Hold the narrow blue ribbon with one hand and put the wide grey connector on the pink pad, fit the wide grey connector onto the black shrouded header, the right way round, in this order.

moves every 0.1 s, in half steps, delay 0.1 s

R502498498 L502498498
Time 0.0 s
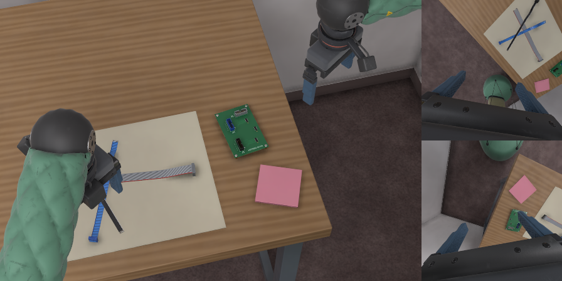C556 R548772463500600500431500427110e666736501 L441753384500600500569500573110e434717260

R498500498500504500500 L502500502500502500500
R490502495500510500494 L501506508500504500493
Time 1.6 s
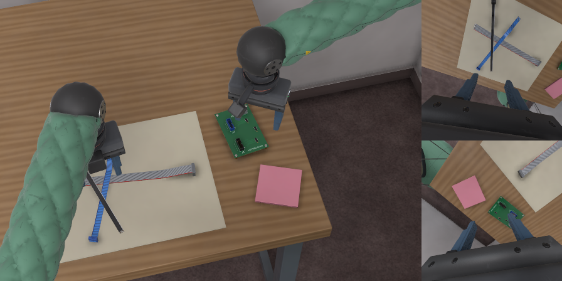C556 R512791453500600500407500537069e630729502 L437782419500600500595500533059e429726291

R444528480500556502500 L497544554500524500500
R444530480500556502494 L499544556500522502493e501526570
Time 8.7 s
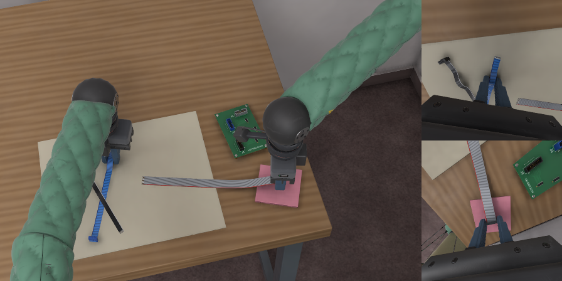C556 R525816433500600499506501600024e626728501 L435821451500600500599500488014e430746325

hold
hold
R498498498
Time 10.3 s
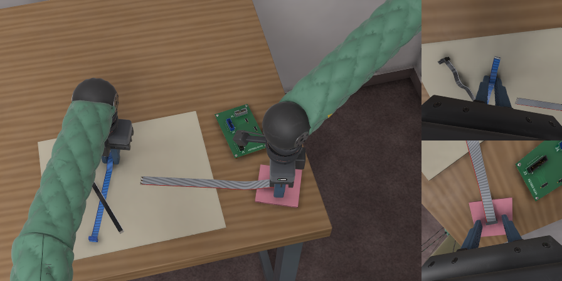C556 R525819433500600500506500600044e625730502 L435821451500600500599500488014e430746325

R500494498
R500492498
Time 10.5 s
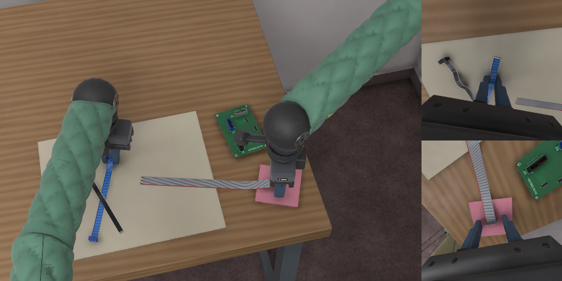C556 R525819433500600500506500600044e625730502 L435821451500600500599500488014e430746325

R500486498
R500480498
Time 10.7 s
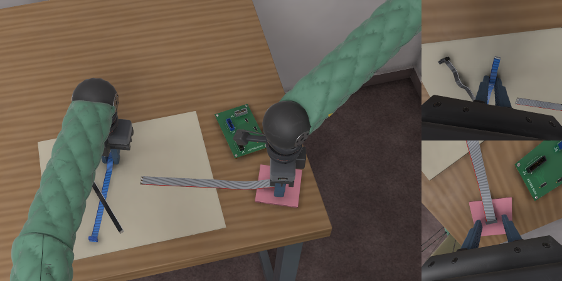C556 R525818433500600500506500600044e626730502 L435821451500600500599500488014e430746325

R500478498
R500480498
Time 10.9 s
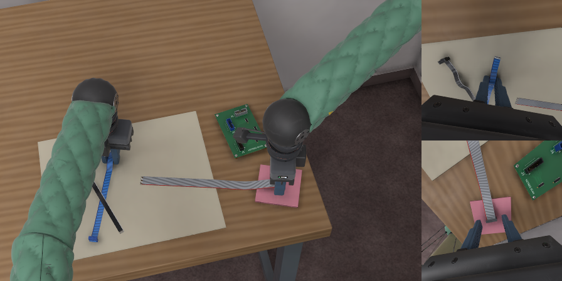C556 R525816433499600500506500600044e626729501 L435821451500600500599500488014e430746325

R500484498
R500488498 L500496498500500500518
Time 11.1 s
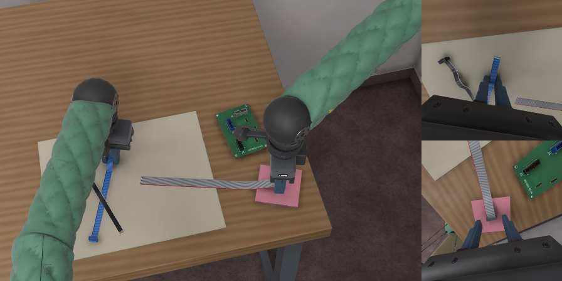C556 R525815433499600500506500600044e626728501 L435821451500600500599500488014e430746325

R502492498
hold
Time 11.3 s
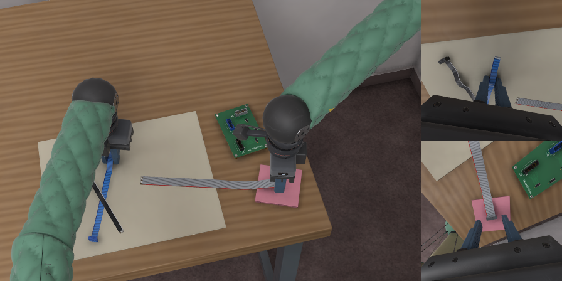C556 R525814433499600500506500600044e627728501 L435821451500600500599500488024e430746325

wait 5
L500498498
hold
hold
hold
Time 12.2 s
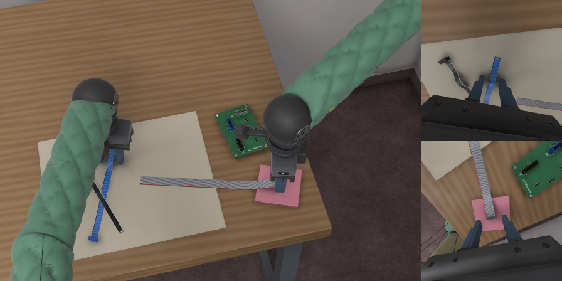C556 R525814433500600500506500600044e627728501 L435821451500600500599500488032e430746325

L500490496
L500480496502500498500
L501464494e503490506
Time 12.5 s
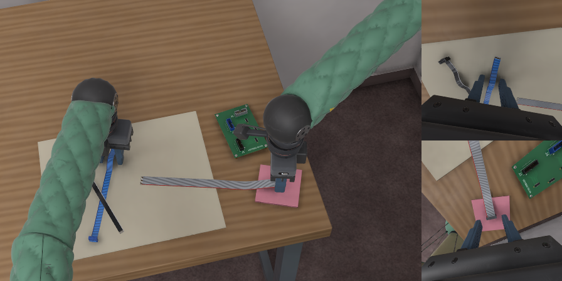C556 R525814433500600500506500600044e627728501 L435821450500600500599500488032e430746325

R500498498500502498496 L501450488
R500502498500502496500 L505434474
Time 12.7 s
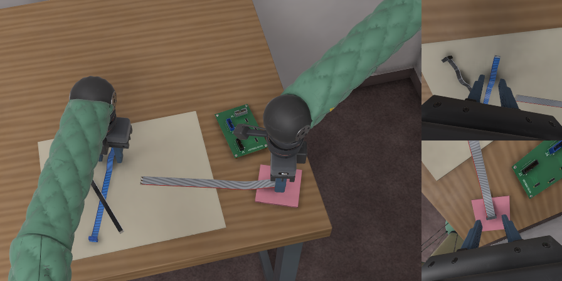C556 R525814433500600500506500600044e627728501 L435818450501600501599500488032e430745324

R500508496501502494493 L504426460
R500516496501502494500e476506500 L503428452
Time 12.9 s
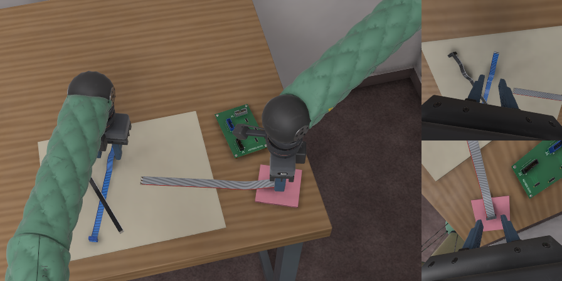C556 R525814433501600500507500600040e626728501 L435811448500600501599500488032e430741321

R500520496501502494500 L504432454
R500516496 L504446462
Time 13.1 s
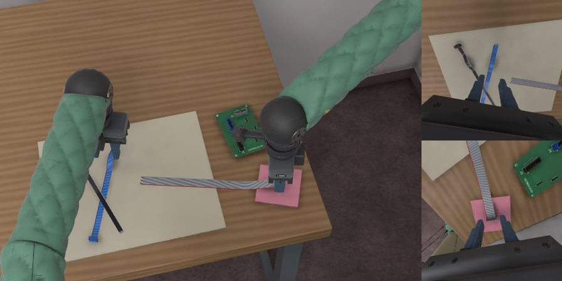C556 R525816433503600500507500600036e624728501 L435804443500600501599500488032e429738316

R500510498 L502466476e501490492
L501484488
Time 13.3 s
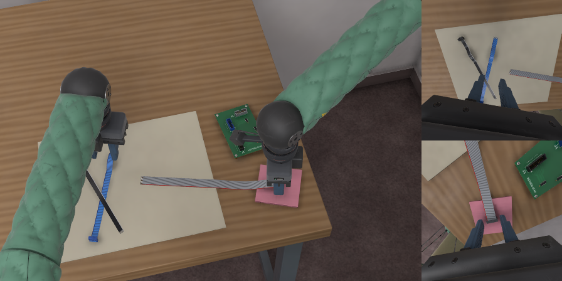C556 R525818433505600500508500600036e623728501 L436798439500600501599500488032e428736312

R502500500 L502492496
hold
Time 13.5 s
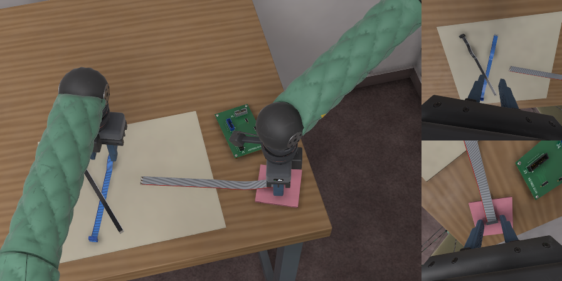C556 R525819433505600500508500600036e622729501 L436796438500600501599500488032e429734311

R502498498500502500464 L502496498
hold
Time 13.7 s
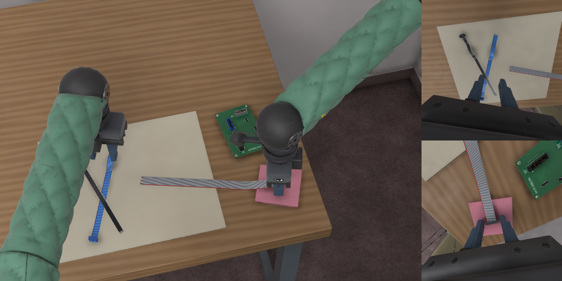C556 R525819433505600500508500600036e622729501 L436796438501600501599500488032e429734311

R500496498500500500500
hold
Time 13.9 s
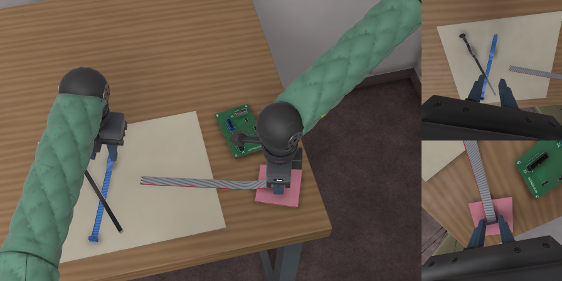C556 R525819433505600500508500600024e622729501 L436796438501600501599500488032e429734311

hold
R500492500
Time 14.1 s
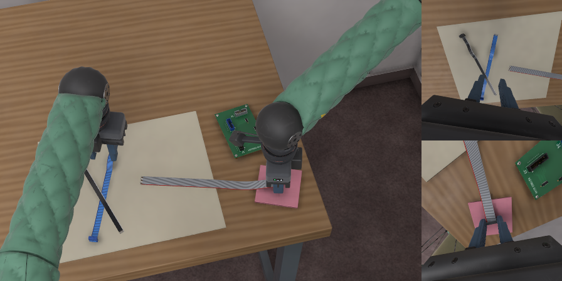C556 R525819433505600500508500600024e622729501 L436796438501600501599500488032e429734311

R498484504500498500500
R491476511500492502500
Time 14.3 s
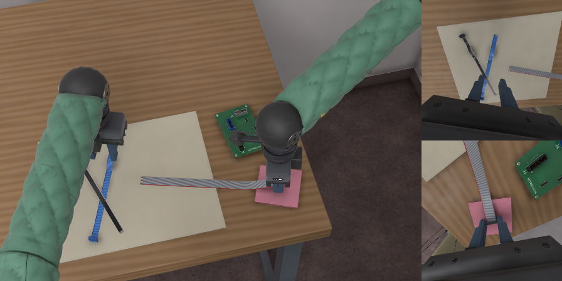C556 R524818433505600500508500600024e622729501 L436796438501600501599500488032e429734311

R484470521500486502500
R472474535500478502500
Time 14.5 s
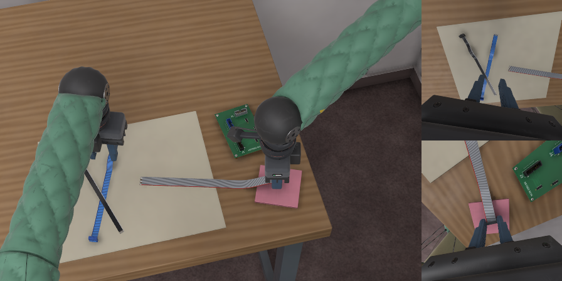C556 R523816435504600500504500600024e623728501 L436796438501600501599500488032e429734311

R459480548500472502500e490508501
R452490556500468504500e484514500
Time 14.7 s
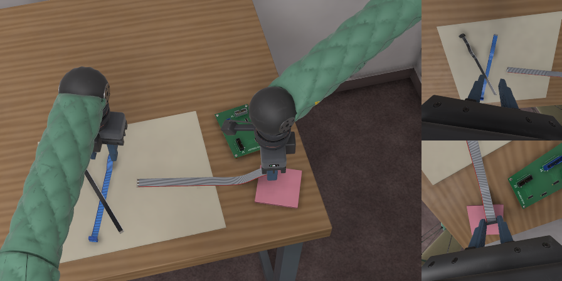C556 R520813439504600500495500600025e624728501 L436796438501600501599500488032e429734311

R450494557501464506500e484520502
R457500554502466504500e483524504
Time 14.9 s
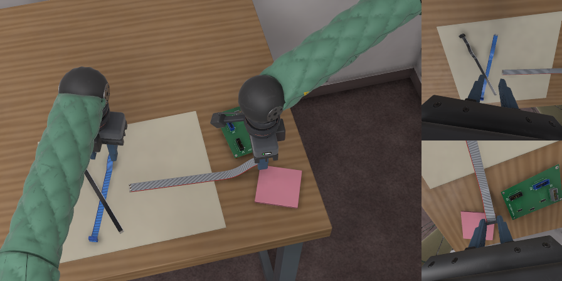C556 R515813445503600500483500599024e623729501 L436796438501600501599500488032e429734311

R463502545500472504500e483524504
R475502528500482502500e482518502
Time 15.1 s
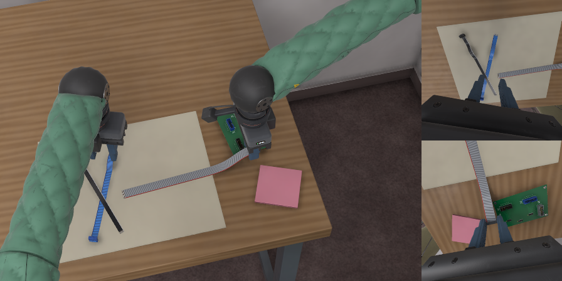C556 R510813451501600500471500596024e622730501 L436796438501600501599500488032e429734311

R487500515500490502500e484512500
hold
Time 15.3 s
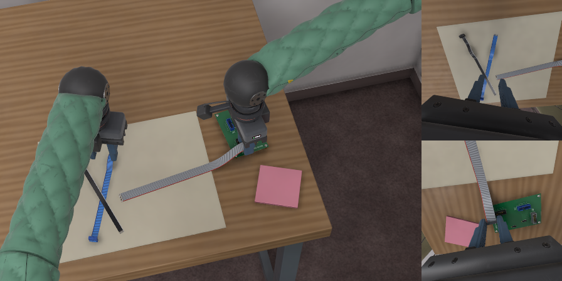C556 R507813454501600500466500594024e622732502 L436796438501600501599500488032e429734311

R500498500
hold
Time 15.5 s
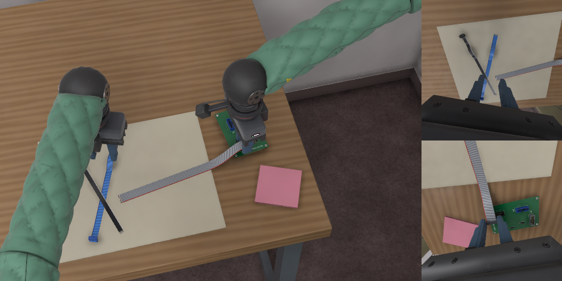C556 R507813454500600500465500594024e621732502 L436796438501600501599500488032e429734311

hold
R500498502
R497498506
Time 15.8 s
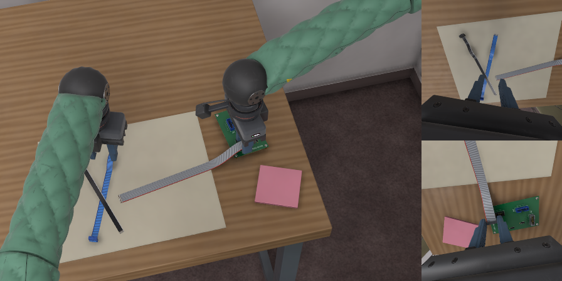C556 R507813454500600500465500594024e621732502 L436796438501600501599500488032e429734311

R495500510
R493502511
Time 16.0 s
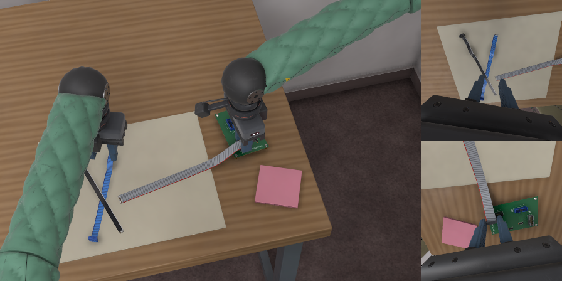C556 R507814455500600500465500594024e621732502 L436796438501600501599500488032e429734311

R491504511
R493504509
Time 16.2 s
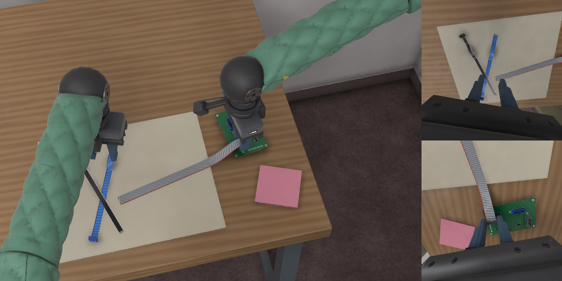C556 R506814457500600500465500594024e621733502 L436796438501600501599500488032e429734311

R497502506
R500500502
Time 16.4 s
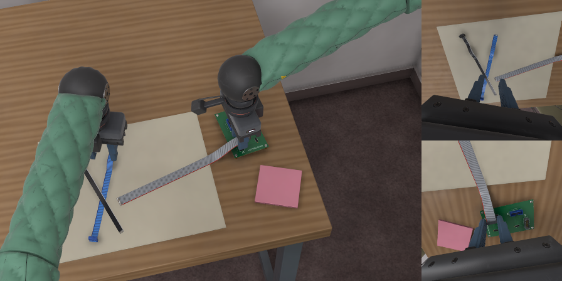C556 R505815458500600500465500594024e620733502 L436796438501600501599500488032e429734311

hold
hold
hold
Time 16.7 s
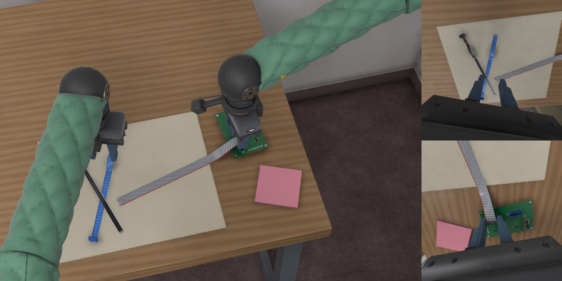C556 R505815458500600500465500594024e620733502 L436796438501600501599500488032e429734311

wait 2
R500500498
R500506498
R502510498
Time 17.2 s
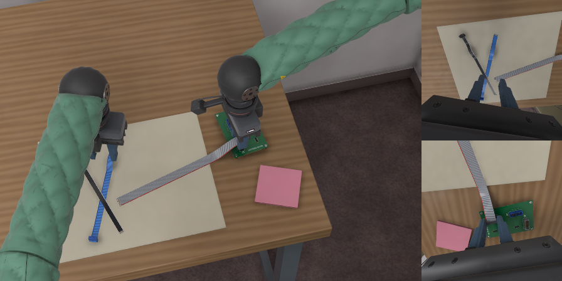C556 R505816458500600500465500594024e620734502 L436796438501600501599500488032e429734311

R502512498
R502514498
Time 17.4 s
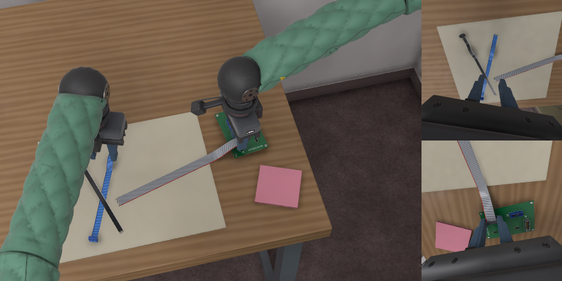C556 R504816458500600500465500594024e620734502 L436796438501600501599500488032e429734311

R502514498
R502514498500500500500
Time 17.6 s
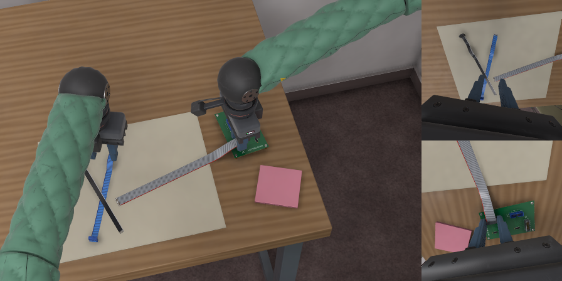C556 R504817458500600500465500594024e620734502 L436796438501600501599500488032e429734311

R504516498
hold
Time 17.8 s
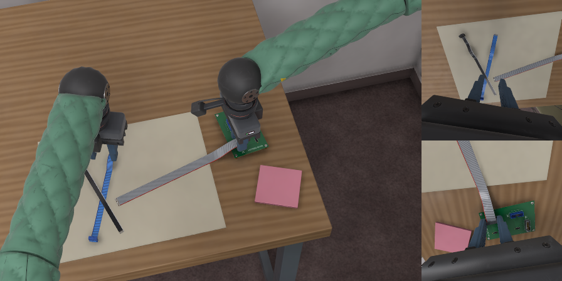C556 R504817458500600500465500594024e620734502 L436796438501600501599500488032e429734311

R504516498
R502514498
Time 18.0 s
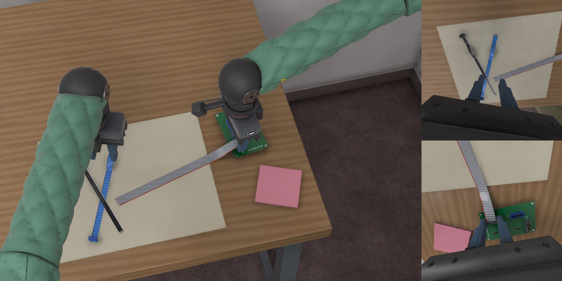C556 R505817458499600500465499594024e620735502 L436796438501600501599500488032e429734311

R502514498
R502516498
hold
